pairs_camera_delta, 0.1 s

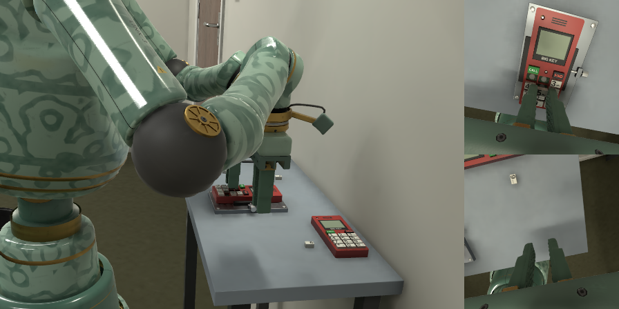R 46 74 803, -5 95 31, 19 31 -93, 20. L 0 50 1022, -7 95 31, 19 32 -93, 14. Base. Camera 1196, 6 -95 -31

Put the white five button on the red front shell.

L: position x=+0 y=+5 z=+2 rotation rx=+0.2 ry=+0.1 rz=-0.4 grip=-6
